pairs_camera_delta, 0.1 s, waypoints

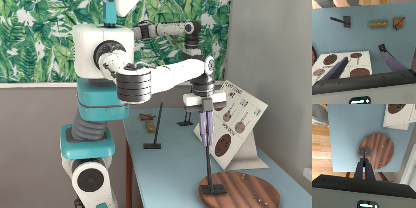R 170 124 1178, 10 95 30, 99 -13 8, 8. L 162 -104 1715, -3 96 29, -26 -29 92, 128. Base. Camera 666, 3 -96 -29

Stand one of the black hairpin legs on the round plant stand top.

R: position x=+0 y=+4 z=+2 rotation rx=+0.2 ry=-0.7 rz=+0.2 grip=-8 | L: position x=+0 y=+0 z=+0 | base forward=+0 left=+0 turn_left=+0.0
